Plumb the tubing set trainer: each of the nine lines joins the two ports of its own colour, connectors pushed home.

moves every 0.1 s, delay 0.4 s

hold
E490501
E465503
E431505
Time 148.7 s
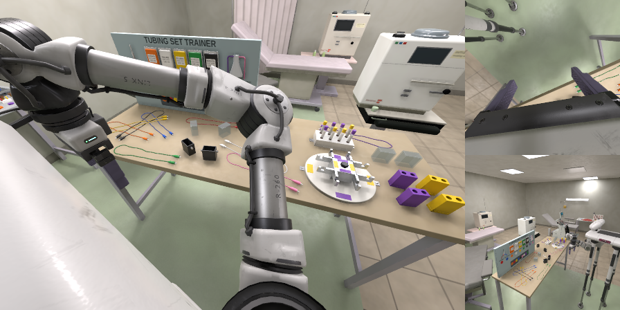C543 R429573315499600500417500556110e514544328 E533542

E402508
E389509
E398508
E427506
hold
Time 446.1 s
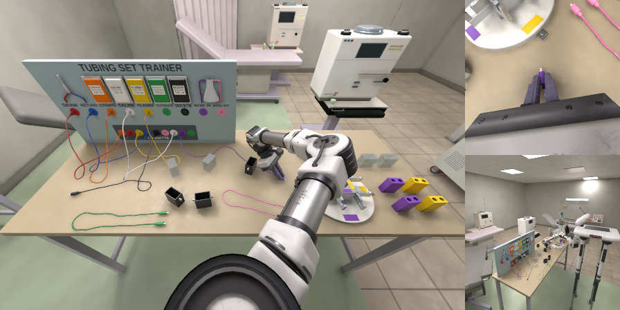C545 R555655369555574461442500418011e555568318 E500545

R495469519500468500500
R495472520500467500500
R494475521500467500500e508484485
R493476522500467500500e514495484
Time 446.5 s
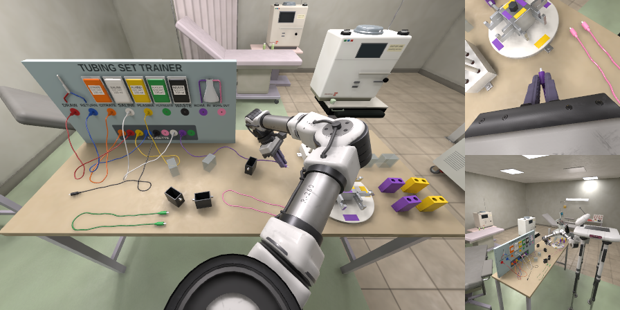C545 R553637373558574466449500414011e554558317 E500545

R491477523500467500500e519503483
R490477524500466499500e520507483
R488478524500466500500e521511483
R486478524500467500500e521514483
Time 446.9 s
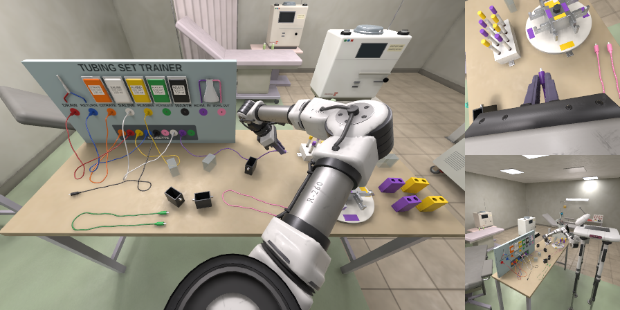C545 R551625381567574494492500400011e555548312 E500545

R484479523500467500500e517509484
R482480523500467500500
R478481522500467500500
R474482521500467500500
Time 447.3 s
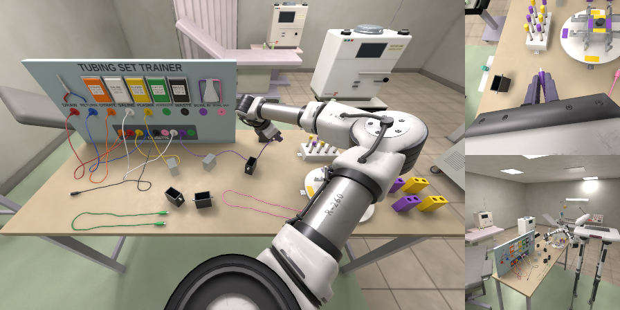C545 R546614392560574529543500410011e565551303 E500545

R467483521500466500500
R461484521500466500500
R455488519500466501500
R451492516500467501500
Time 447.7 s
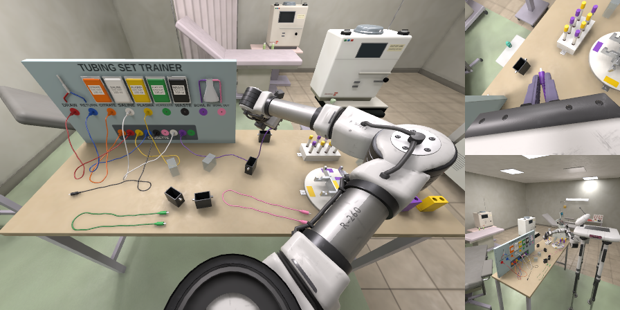C545 R540607400544574550575500434011e568552299 E500545

R449496513500467500500
R448499511500467500500
R446502509500469500500
R444504508501475501500e487512521
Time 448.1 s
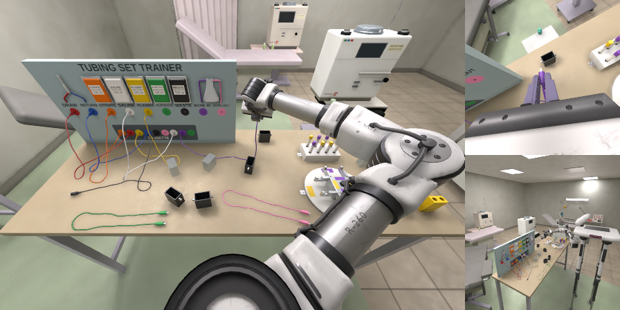C545 R522600409513575565598500481011e569554299 E500545

R440508507501490500500
R440512506500505500500
R442515506500513500500
R448515508500514500500
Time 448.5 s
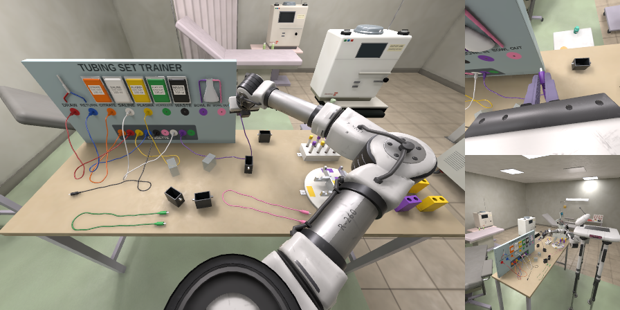C545 R504600413487575565598500519011e567559303 E500545

R457514511500514500500
R466512513500514500500
R477510513500512500500
R485506512501509500500
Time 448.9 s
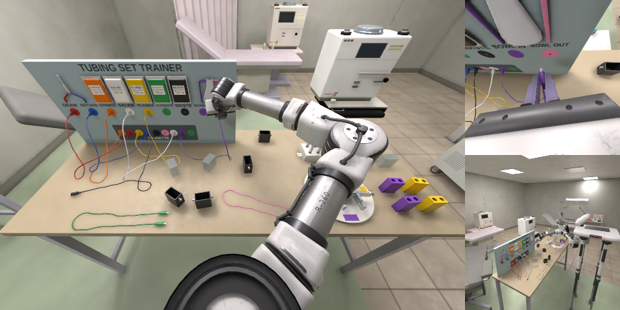C545 R480604416486574565598500521011e555558316 E500545

R494503507501505500500
hold
hold
R500500500
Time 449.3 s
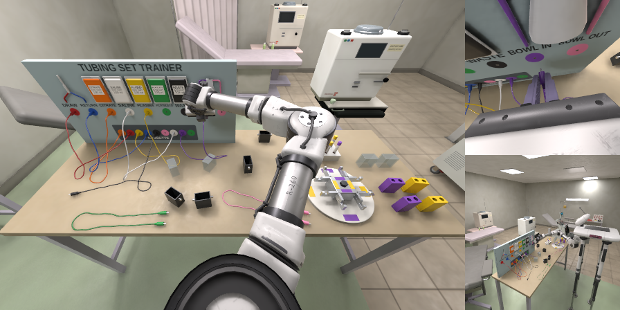C545 R465610421498575567600500503011e539559327 E500545

hold
hold
R500498504
R499496508
R499496510
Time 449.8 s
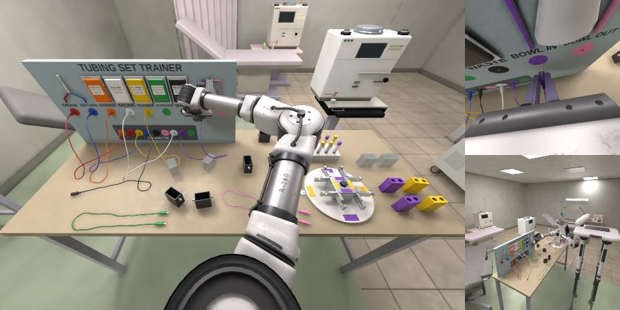C545 R464611423501574567600500498011e535560329 E500545

R499498508
R500500506
R500500505
R500500505
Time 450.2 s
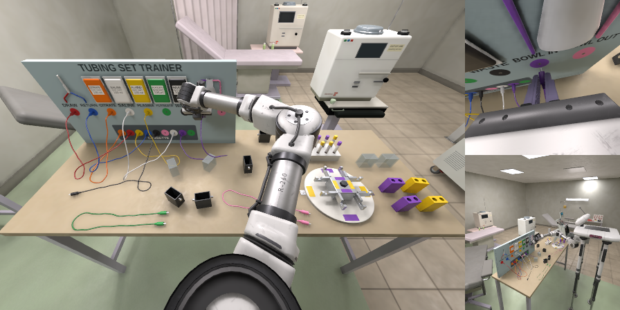C545 R464610425501574567600500498011e534560330 E500545

R500501506
R500501507
R500501508
R500501508
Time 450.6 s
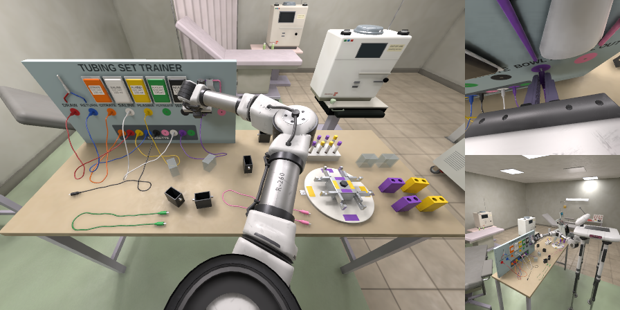C545 R464610427501574567600500498011e533560330 E500545

R500502508
R500502508
hold
hold
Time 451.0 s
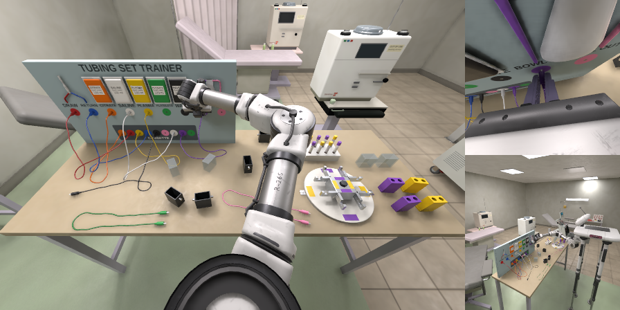C545 R463610428502575566600500498011e532561331 E500545

hold
R500502510
R500502511
R500502513
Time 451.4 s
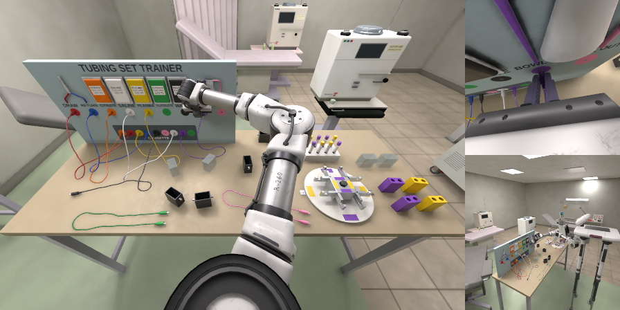C545 R463610428502575566600500498011e531561331 E500545

R500502514
R500502515
R500503516
hold
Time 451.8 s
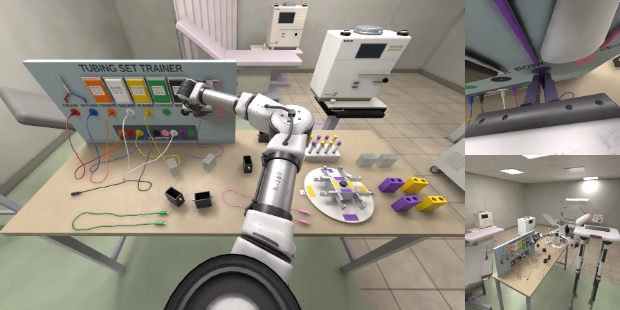C545 R463610429502575566600499498011e531561332 E500545

hold
R500502512503500501500
hold
hold
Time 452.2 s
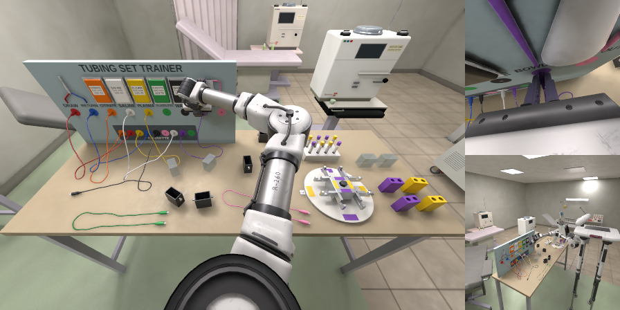C545 R463610430502576565600499498011e530561332 E500545

R500501508
R500501504
R500500501
R500500499
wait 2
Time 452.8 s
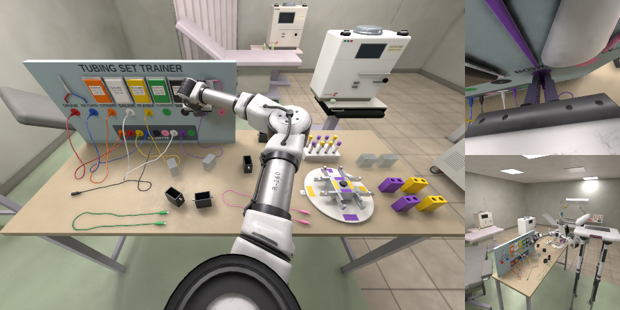C545 R463610430502576565600500498011e530561332 E500545

hold
hold
R500500499500500500521
hold
